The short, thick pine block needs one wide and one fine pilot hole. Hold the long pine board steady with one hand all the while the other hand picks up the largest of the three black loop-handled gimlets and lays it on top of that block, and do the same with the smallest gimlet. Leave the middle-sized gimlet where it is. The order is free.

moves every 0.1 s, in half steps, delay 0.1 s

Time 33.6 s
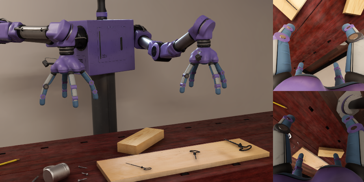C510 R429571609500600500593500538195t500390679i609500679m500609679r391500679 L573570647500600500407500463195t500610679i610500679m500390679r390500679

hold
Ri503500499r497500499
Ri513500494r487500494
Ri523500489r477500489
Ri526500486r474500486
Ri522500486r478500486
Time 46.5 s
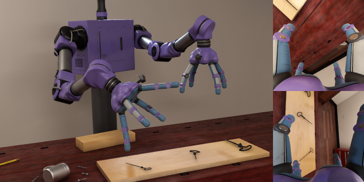C510 R514581551574557464468482407195t500390679i646500658m500609679r357500661 L573570647500600500407500463195t500610679i610500679m500390679r390500679

R555484435492526471500
R553482436490526472500
R549484437490526472500
R545488439493526473500
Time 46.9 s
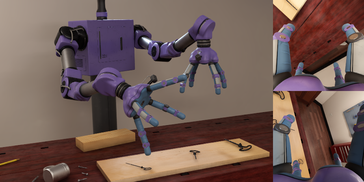C510 R525577536576539449450486415195t500390679i646500658m500609679r357500661 L573570647500600500407500463195t500610679i610500679m500390679r390500679

R543494442493528475500
R539502450494528476500
R534510459495528478500
R526516469495526485500
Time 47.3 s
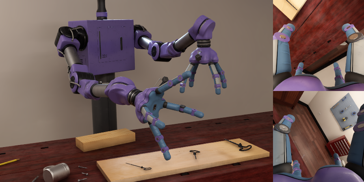C510 R533575524571523434433495426195t500390679i646500658m500609679r357500661 L573570647500600500407500463195t500610679i610500679m500390679r390500679

R519518479497522488500
R514516487499516492500
R508514492498510494500
R506508498498506496500
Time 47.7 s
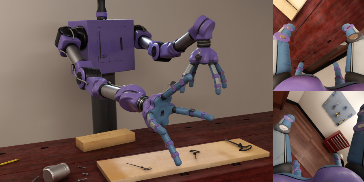C510 R536577520563516424423500436195t500390679i646500658m500609679r357500661 L573570647500600500407500463195t500610679i610500679m500390679r390500679

R502504499
hold
hold
R497514499
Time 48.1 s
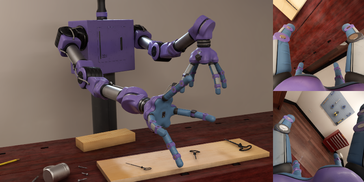C510 R537578519562515423422500437195t500390679i646500658m500609679r357500661 L573570647500600500407500463195t500610679i610500679m500390679r390500679

R497526497
R497528497
R497522497
R497520499
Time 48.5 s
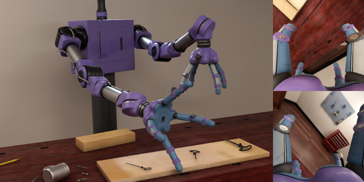C510 R536582519562515423422500437195t500390679i646500658m500609679r357500661 L573570647500600500407500463195t500610679i610500679m500390679r390500679

R497516499
hold
R499502503
R500500504
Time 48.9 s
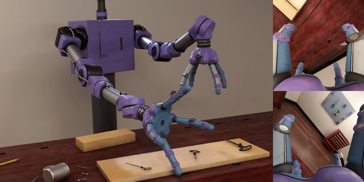C510 R536585519562515423422500437195t500390679i646500658m500609679r357500661 L573570647500600500407500463195t500610679i610500679m500390679r390500679

R497500508
R497500512
R496500515
R495500518
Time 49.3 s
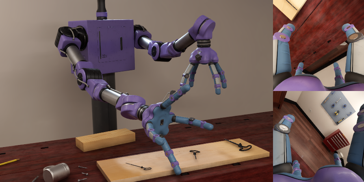C510 R535585520562515423422500437195t500390679i646500658m500609679r357500661 L573570647500600500407500463195t500610679i610500679m500390679r390500679

R493500523
R488502533r492500493
R485504541r493499494
R484506548503500501500r492498492
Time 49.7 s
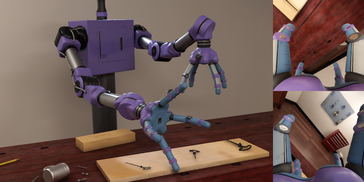C510 R533584526562514423422500438195t500390679i646500658m500609679r361502664 L573570647500600500407500463195t500610679i610500679m500390679r390500679

R483508551r491498492
R485506550r491497491
R484506544r489497490
R488506538r489497489
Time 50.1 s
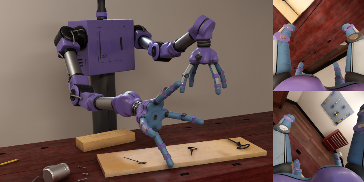C510 R530584536562515423422499438195t500390679i646500658m500609679r360501663 L573570647500600500407500463195t500610679i610500679m500390679r390500679

R490506533r489498489
R492508527r489498488
R494508520r489498488
R497506512r487498487
